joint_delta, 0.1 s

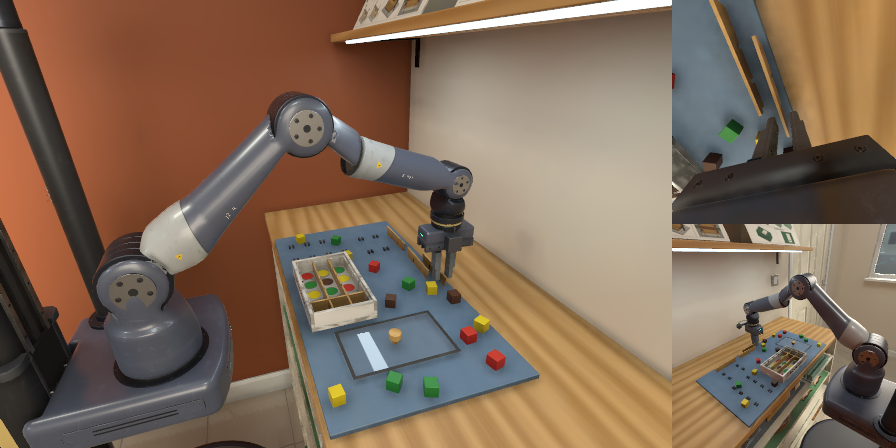R joints -4 59 51 0 70 -83, 661 39 36, 0 0 -100, 100 -5 0, 20. Torso joints 498. Base. Camera 250 -600 509, 23 88 -42, 96 -27 -5

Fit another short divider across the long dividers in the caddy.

R502500499505501496480 B500500500
